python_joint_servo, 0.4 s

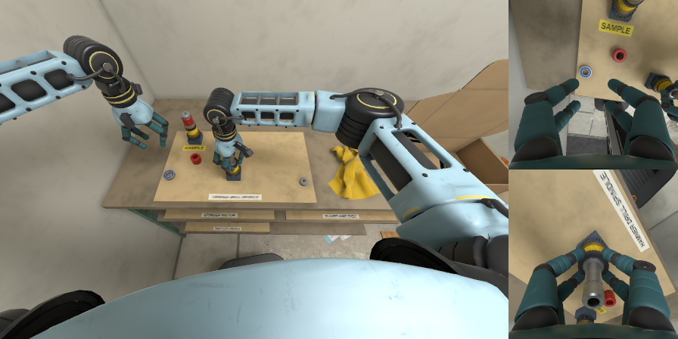R joints 84 12 -93 84 -96 85 120, 459 18 106, -1 0 -100, -69 73 0, 20, tips 19 -18 130, 19 19 130, -19 19 131, -19 -19 130. L joints 106 49 -104 94 -80 87 -47, 509 238 202, 0 0 -100, 0 -100 0, 39, tips 18 28 131, 19 -27 131, -19 -27 131, -19 27 131. Torso joints 681. Base. Camera 123 -9 587, 52 -8 -85, -15 -99 0
right.servo_j([1.460, 0.203, -1.626, 1.473, -1.671, 1.487, 2.094])
right.gripper.move(0.020)
right.move_thumb(0.019, -0.018, 0.130)
right.move_index(0.019, 0.019, 0.130)
right.move_middle(-0.019, 0.019, 0.131)
right.move_ring(-0.019, -0.019, 0.130)
left.servo_j([1.841, 0.857, -1.823, 1.638, -1.399, 1.513, -0.817])
left.gripper.move(0.039)
left.move_thumb(0.018, 0.028, 0.131)
left.move_index(0.019, -0.027, 0.131)
left.move_middle(-0.019, -0.027, 0.131)
left.move_ring(-0.019, 0.027, 0.131)
torso.move(0.681)
base.move(0.000, 0.000, 0.000)

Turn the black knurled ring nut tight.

right.servo_j([1.539, 0.218, -1.562, 1.503, -1.600, 1.576, 2.102])
right.gripper.move(0.036)
right.move_thumb(0.019, -0.027, 0.130)
right.move_index(0.019, 0.028, 0.131)
right.move_middle(-0.019, 0.029, 0.131)
right.move_ring(-0.019, -0.028, 0.131)
left.servo_j([1.703, 0.921, -1.887, 1.693, -1.517, 1.352, -0.816])
left.gripper.move(0.038)
left.move_thumb(0.018, 0.027, 0.131)
